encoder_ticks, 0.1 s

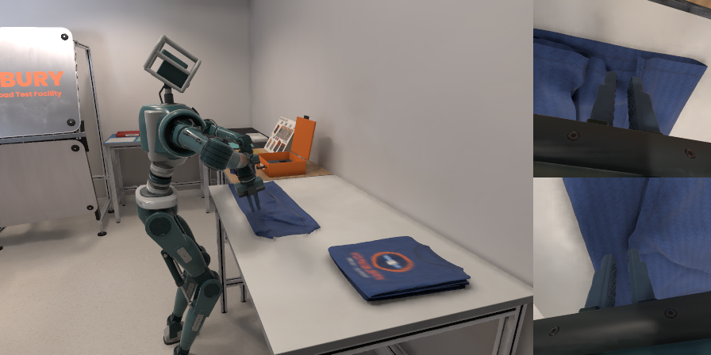R joints 71 84 -100 141 -128 68 -20, 306 -297 65, 24 -1 -97, 97 -9 24, 15. L joints 72 45 -90 108 -117 77 151, 461 173 52, 20 -1 -98, 98 -9 20, 14. Torso joints 422. Base. Camera -135 -1533 581, 35 89 -28, 93 -37 -1
2858,3001,912,3650,595,2825,1825,15,2862,2558,1028,3275,718,2919,3763,14,422,0,0,2048

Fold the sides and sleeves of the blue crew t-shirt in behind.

2883,3001,936,3631,671,2847,1782,15,2869,2544,1037,3271,752,2940,3763,14,422,0,0,2048
